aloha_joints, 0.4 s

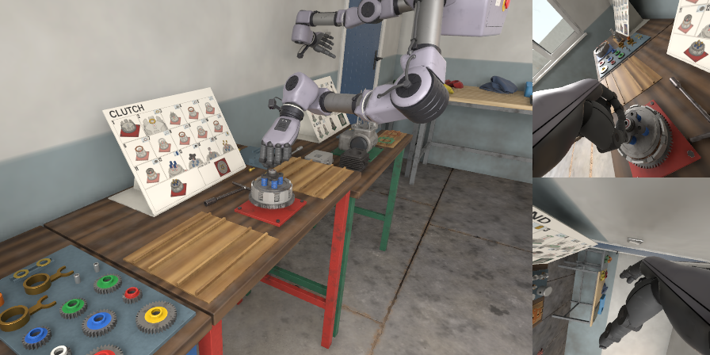R joints 71 -4 17 104 97 -152, 643 -365 338, -59 -67 -45, 68 -71 16, 96, tips 15 -12 123, 26 105 124, 5 106 125, -16 106 122, -40 102 103. L joints -28 37 115 -2 -98 113, 252 524 121, 0 0 -100, 15 -99 0, 0, tips 15 -40 109, 21 -50 109, 5 -44 72, -11 -40 64, -27 -38 58. Torso joints 599. Base. Camera -322 1226 492, 59 -70 -40, -76 -65 2
[-0.487, 0.648, 2.009, -0.028, -1.711, 1.976, 0.00, 0.015, -0.040, 0.109, 0.021, -0.050, 0.109, 0.005, -0.044, 0.072, -0.011, -0.040, 0.064, -0.027, -0.038, 0.058, 1.247, -0.068, 0.295, 1.816, 1.686, -2.654, 1.00, 0.015, -0.012, 0.123, 0.026, 0.105, 0.124, 0.005, 0.106, 0.125, -0.016, 0.106, 0.122, -0.040, 0.102, 0.103, 0.599, 0.000, 0.000, 0.000]

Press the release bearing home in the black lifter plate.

[-0.480, 0.630, 1.990, -0.044, -1.697, 1.965, 0.00, 0.016, -0.042, 0.107, 0.021, -0.048, 0.108, 0.005, -0.044, 0.068, -0.011, -0.041, 0.061, -0.027, -0.039, 0.055, 1.248, -0.067, 0.294, 1.816, 1.686, -2.654, 1.00, 0.015, -0.012, 0.123, 0.026, 0.105, 0.124, 0.005, 0.106, 0.125, -0.016, 0.106, 0.122, -0.040, 0.102, 0.103, 0.599, 0.000, 0.000, 0.000]
